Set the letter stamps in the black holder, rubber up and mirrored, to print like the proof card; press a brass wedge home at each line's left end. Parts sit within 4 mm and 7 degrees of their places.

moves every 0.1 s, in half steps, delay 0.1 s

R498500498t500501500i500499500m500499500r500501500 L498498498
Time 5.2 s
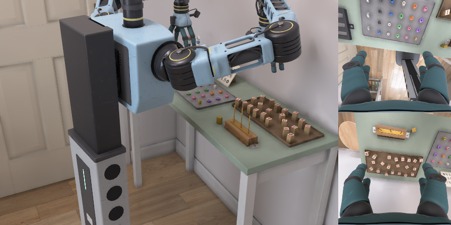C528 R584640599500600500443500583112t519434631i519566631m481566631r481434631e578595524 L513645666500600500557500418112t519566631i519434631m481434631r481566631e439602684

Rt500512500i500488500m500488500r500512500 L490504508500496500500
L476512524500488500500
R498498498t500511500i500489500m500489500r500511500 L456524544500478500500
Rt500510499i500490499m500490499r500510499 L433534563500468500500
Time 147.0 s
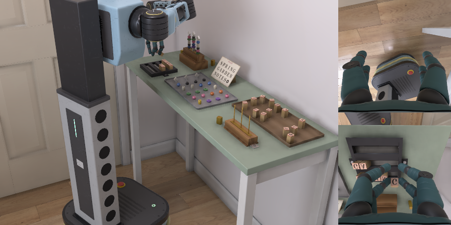C528 R482685753497600499454500589014t519485631i519515631m481516632r481484631e516614685 L389793741500600500595500530112t519566631i519434631m481434631r481566631e376663743

R500496498
R497478493499506504500
R490458490496514511500r500504499
R477448483491530525500
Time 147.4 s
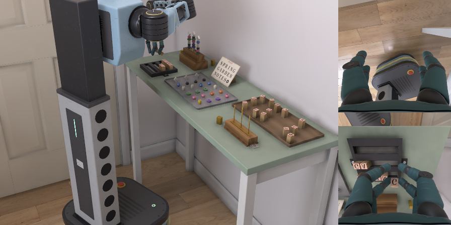C528 R481683752496600498456499590014t519485631i519515631m481515631r481484631e516614685 L389793741500600500595500530112t519566631i519434631m481434631r481566631e376663743

R463452484488548538500r500504498
R453464502487562552500
R449476526489570559500
R455486550494574564500e510546492
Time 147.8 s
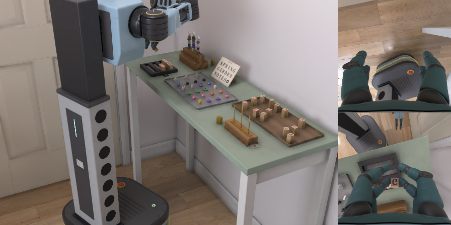C528 R474675752472596497483499599014t519485631i519515631m481516631r481485631e520614683 L389793741500600500595500530112t519566631i519434631m481434631r481566631e376663743

R462494561502576566500m500496500e520552484
R471506567510578566500r500504499e530564474
R478520565517576563500e537572463
R484548554520564551500
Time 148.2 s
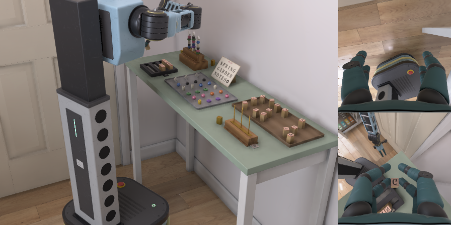C528 R467674763441579517527500596014t519485631i519515631m481516631r481485631e523622681 L389793741500600500595500530112t519566631i519434631m481434631r481566631e377663743

R489570541520550539500
R493578523515532524500
R496570509m500495498
R498552502r500504500
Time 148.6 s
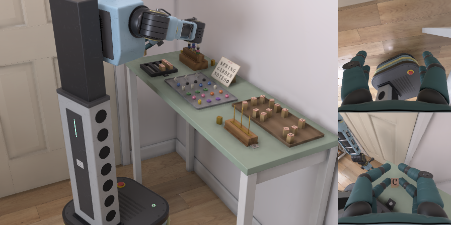C528 R465685770433562541552500585014t519485631i519515631m481516632r481485631e525635676 L389793741500600500595500530112t519566631i519434631m481434631r481566631e376663743

R500536498
R500524498
R500516498
Rr500505498
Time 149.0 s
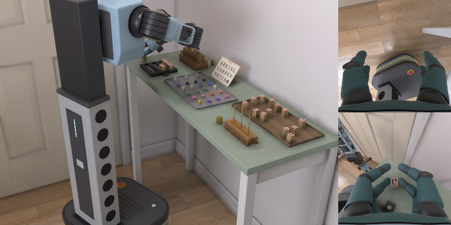C528 R465691771434561542554500584014t519485631i519515631m481515631r481484632e523640675 L389793741500600500595500530112t519566631i519434631m481434631r481566631e376663743

hold
hold
R501500496r500505498
R501498496
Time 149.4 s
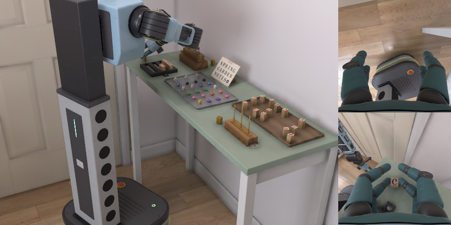C528 R465692771434561543554500584014t519485631i519515631m481515631r481485632e522641675 L389793741500600500595500530112t519566631i519434631m481434631r481566631e376663743

R501494496
R499488496500498500500r500505498
R498486489500492500500
R496484479500484500500
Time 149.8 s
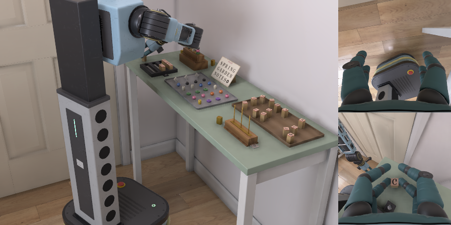C528 R465691770433562542553500585014t519485631i519515631m481515631r481485631e523641675 L389793741500600500595500530112t519566631i519434631m481434631r481566631e376663743

R495486468500474500500
R494490460500468500500
R495496456500464500500r500505498
R495502456500464500500m500495498
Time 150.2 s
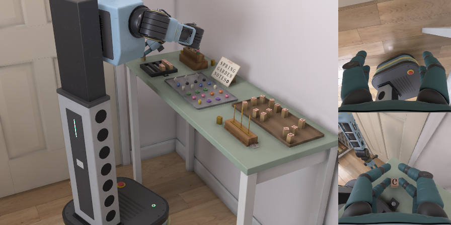C528 R464690765428562532540500592014t519485631i519515631m481515631r481485631e523640675 L389793741500600500595500530112t519566631i519434631m481434631r481566631e376663743

R494506460500466502500
R495510466500472502500
R495510476500482500500
R497510487
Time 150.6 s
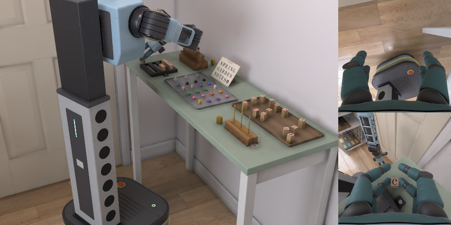C528 R463691759423561518523500597014t519485631i519515631m481515631r481485631e522642675 L389793741500600500595500530112t519566631i519434631m481434631r481566631e376663743

hold
R500504498t500495500i500505500m500500499r500500499
Rm500501499r500499499
R500500498m500502499r500499499
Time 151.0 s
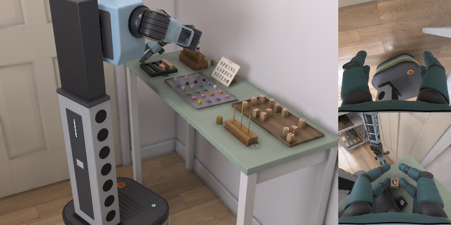C528 R463692758423562516520500598018t519483631i519517631m481516631r481484631e521642675 L389793741500600500595500530112t519566631i519434631m481434631r481566631e376663743

Rm500502499r500498499
Rm500502500r500498500
Rm500503501r500497501
hold
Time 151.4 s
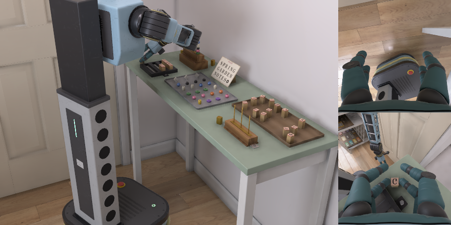C528 R463692758423562516520500598024t519480631i519520631m481518630r481482630e521642676 L389793741500600500595500530112t519566631i519434631m481434631r481566631e376663743

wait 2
R501492496
R501486496e505490505
R500472498e509482504
R500466498
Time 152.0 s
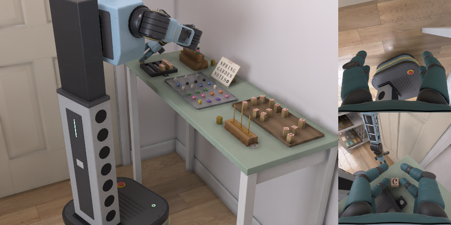C528 R463691758423562516520499598024t519480631i519520631m481520631r481481631e521642675 L389793741500600500595500530112t519566631i519434631m481434631r481566631e376663743

R499472496
R499484496
hold
hold
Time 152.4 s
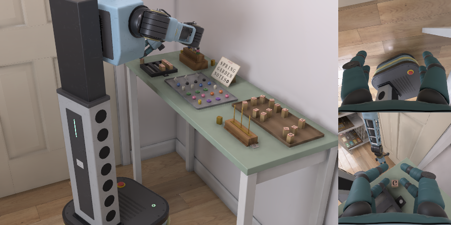C528 R463687758423562517521499598024t519480631i519520631m481520631r481481631e523639675 L389793741500600500595500530112t519566631i519434631m481434631r481566631e377663743

hold
R498496498498510498500
R498494498497522493500
R500492498496540489500
R500494498495556487500
